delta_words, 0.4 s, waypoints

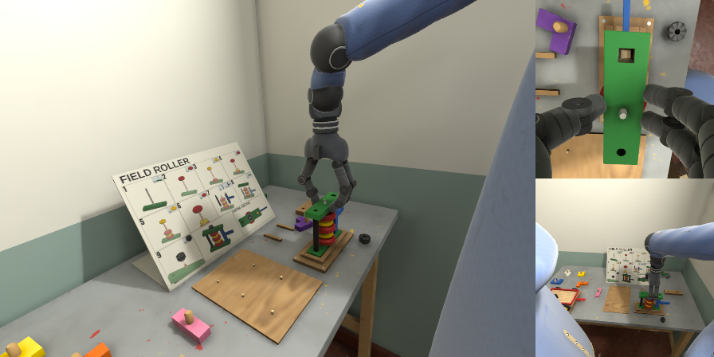R 132 277 601, 1 100 0, 79 -1 -62, 34, tips 0 -30 176, 15 26 178, -15 27 177. Base. Camera 423, -2 32 95, 100 7 0

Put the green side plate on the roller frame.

R down 11 ccw 1 close 14t500519493i500485495m500485495 B500501500
